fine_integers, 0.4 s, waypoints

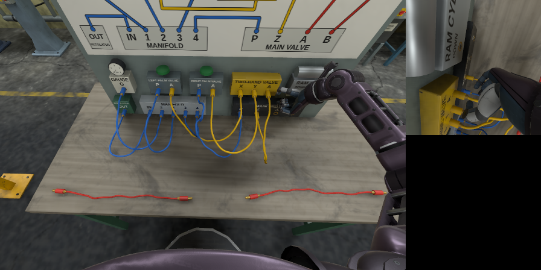R 583 -241 1002, 53 79 -31, -9 -32 -95, 18, tips 14 18 91, 14 61 91, 6 37 63, -9 34 58, -18 33 50. Base. Head 2 56. Camera 122 -1 1444, 56 2 -83, 3 -100 0
58252,-24064,100188,-18589,4609,-4717,1774,1403,1839,9056,1382,6068,9112,552,3678,6263,-852,3414,5751,-1808,3320,4987,0,0,0,273,9780

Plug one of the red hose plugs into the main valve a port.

53356,-23225,103286,-18791,1008,-4038,1808,1401,1844,9056,1341,6056,9110,553,3673,6325,-852,3415,5568,-1723,3244,4969,-17,-5,-7,273,9777
